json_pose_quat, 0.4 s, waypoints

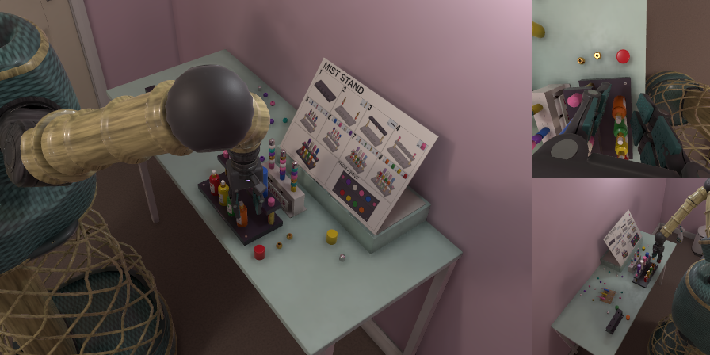R 467 -344 916, 0 0 -100, -94 33 -1, 42. Base. Camera 25 -1104 1901, 39 59 -71, 83 -55 0
{"arm": {"position": [0.467, -0.344, 0.916], "rotation": [0.001, -0.578, 0.816, -0.003], "gripper": 0.042}, "base": [0.000, 0.000, 0.000]}

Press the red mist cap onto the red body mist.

{"arm": {"position": [0.456, -0.423, 0.887], "rotation": [-0.002, -0.578, 0.816, -0.002], "gripper": 0.046}, "base": [0.000, 0.000, 0.001]}
